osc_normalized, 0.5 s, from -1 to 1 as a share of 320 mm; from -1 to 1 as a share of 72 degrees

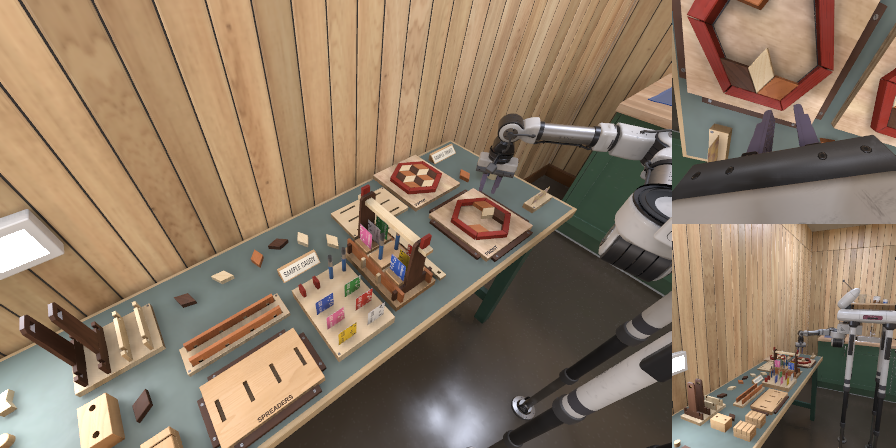R 651 -179 89, 0 0 -100, 85 52 0, 28. Base. Camera 243 703 809, 58 -38 -72, -58 -82 -4

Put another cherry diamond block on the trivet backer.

[0.294, -0.179, 0.018, 0.001, -0.003, 0.049, 0.03, 0.000, 0.000, 0.000]
